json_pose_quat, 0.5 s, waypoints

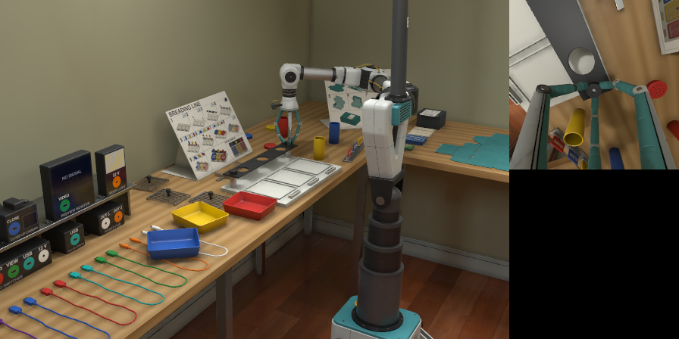R 553 -272 938, 0 0 -100, 57 -82 0, 25, tips 0 -19 198, 16 9 199, -15 11 199. Base. Camera -685 2014 1794, 49 -80 -35, -85 -53 0
{"arm": {"position": [0.553, -0.272, 0.938], "rotation": [0.000, 0.955, 0.298, -0.003], "gripper": 0.025, "thumb": [0.000, -0.019, 0.198], "index": [0.016, 0.009, 0.199], "middle": [-0.015, 0.011, 0.199]}, "base": [0.000, 0.000, 0.000]}

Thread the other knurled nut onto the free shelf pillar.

{"arm": {"position": [0.552, -0.272, 0.937], "rotation": [-0.002, 0.994, 0.107, -0.003], "gripper": 0.010, "thumb": [0.000, 0.002, 0.191], "index": [-0.008, -0.005, 0.188], "middle": [0.011, -0.008, 0.187]}}
